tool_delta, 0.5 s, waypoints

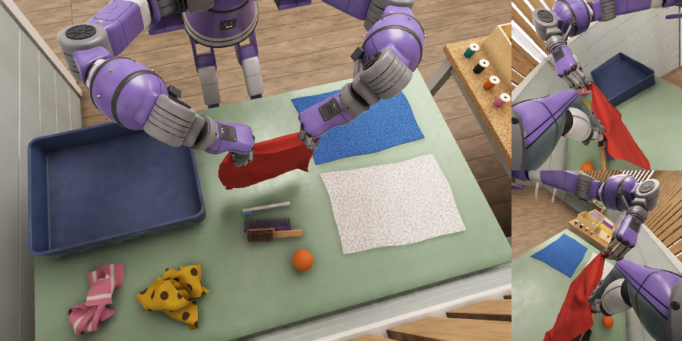R -40 698 321, 0 100 0, 99 0 16, 0, tips 13 45 124, 23 51 126, 4 45 124, -13 47 122. L 132 698 366, 0 100 0, 94 0 33, 0, tips 13 -43 125, 22 -51 126, 5 -50 127, -13 -47 122. Base. Camera 1040, 1 93 37, 100 -1 0

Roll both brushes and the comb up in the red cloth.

R499500523t506533482i496476489m501493496 L499499523t507462481i497524489m500514492r500500500 B500500500
